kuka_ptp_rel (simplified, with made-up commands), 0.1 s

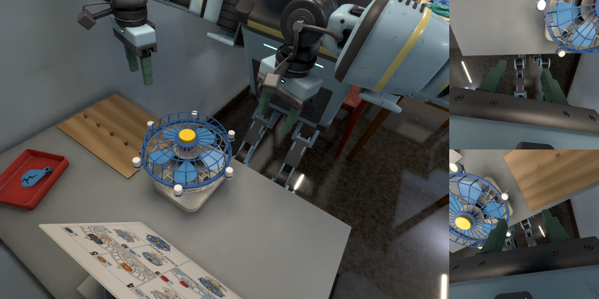R joints 140 57 -89 113 -72 103 -107, 441 -278 301, 0 0 -100, -26 -96 0, 61. L joints 143 26 -88 115 116 -91 76, 376 61 301, 0 0 -100, -26 -97 1, 60. Torso joints 384. Base. Camera 789 164 644, -59 -31 -75, -55 83 10

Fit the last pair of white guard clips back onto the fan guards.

END
